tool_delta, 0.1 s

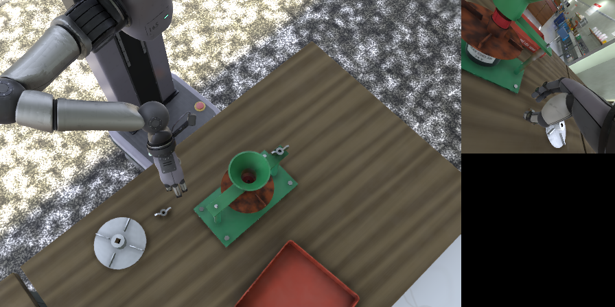R -127 1041 345, 0 100 0, 29 0 -96, 29, tips 12 19 105, 20 60 106, 6 60 106, -8 34 55. Base. Camera 1139, 0 93 37, 100 0 0

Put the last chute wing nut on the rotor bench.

R545471460500500502500t500501500i500500500m500500500r500500500 B500500500
